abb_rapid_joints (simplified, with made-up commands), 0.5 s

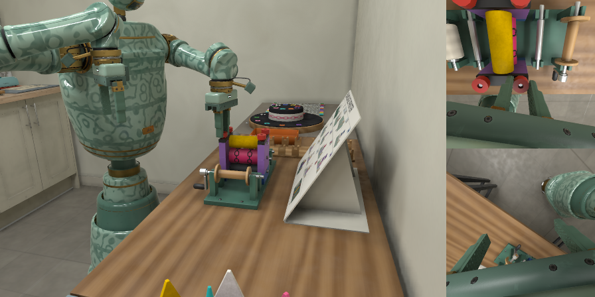R joints 99 76 -77 128 -125 126 -56, 362 -331 260, 0 0 -100, -90 43 0, 110. L joints 81 -6 -68 64 110 -129 -68, 513 -65 166, 0 0 -100, 2 -100 0, 25. Torso joints 321. Base. Camera 1024 -899 424, -50 81 -30, 86 51 -3
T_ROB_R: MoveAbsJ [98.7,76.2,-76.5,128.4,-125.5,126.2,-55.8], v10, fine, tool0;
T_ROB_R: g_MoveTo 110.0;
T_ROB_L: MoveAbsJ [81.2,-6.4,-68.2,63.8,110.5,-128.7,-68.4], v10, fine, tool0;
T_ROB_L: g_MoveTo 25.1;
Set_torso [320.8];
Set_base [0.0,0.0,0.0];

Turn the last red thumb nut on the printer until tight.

T_ROB_R: MoveAbsJ [98.7,76.1,-76.5,128.4,-125.5,126.2,-55.8], v10, fine, tool0;
T_ROB_L: MoveAbsJ [76.8,-8.2,-60.7,64.1,106.9,-136.0,-128.9], v60, fine, tool0;
T_ROB_L: g_MoveTo 19.2;
Set_base [0.0,-0.1,0.0];
